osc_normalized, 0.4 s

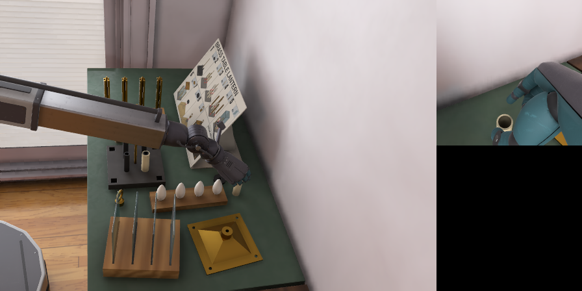R 949 -281 881, 47 27 -84, 50 -87 0, 21, tips 15 20 122, 15 76 123, 6 36 87, -8 31 78, -18 32 70. Base. Camera 348 -1104 1906, 38 63 -67, 91 -39 15

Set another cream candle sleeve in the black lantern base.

[-0.003, -0.003, -0.183, 0.000, 0.000, 0.000, 0.73, 0.000, 0.039, 0.000, 0.002, -0.035, 0.000, 0.000, 0.000, 0.000, 0.000, 0.000, 0.000, 0.000, 0.000, 0.000, 0.000, 0.000, 0.000]
